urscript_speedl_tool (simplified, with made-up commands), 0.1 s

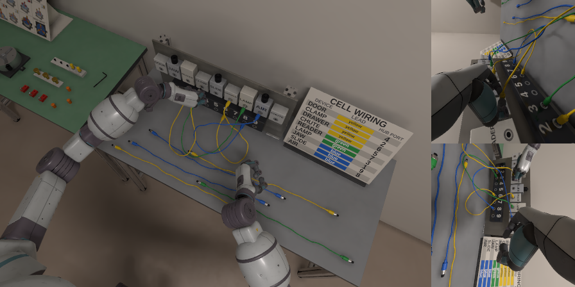R 170 1060 364, 71 62 33, -37 -7 93, 6, tips 24 39 133, 26 77 135, 9 54 93. L -78 1068 743, 40 58 71, -87 0 49, 1, tips 24 -43 133, 27 -73 135, 9 -56 78. Base. Camera 1279, 0 91 42, 100 0 0

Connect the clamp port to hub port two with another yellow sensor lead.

right: speedl(in_tool([0.000, 0.000, 0.000, 0.00, 0.00, 0.00]), a=5)
right: rq_move(243)
right: set_thumb([0.000, 0.000, 0.000])
right: set_index([0.000, 0.000, 0.000])
right: set_middle([0.000, 0.000, 0.000])
left: speedl(in_tool([-0.016, 0.001, 0.018, 0.00, 0.00, 0.00]), a=5)
left: rq_move(255)
left: set_thumb([0.000, 0.000, 0.000])
left: set_index([0.000, 0.000, 0.000])
left: set_middle([0.000, 0.000, 0.000])
set_base([0.000, 0.000, 0.00])
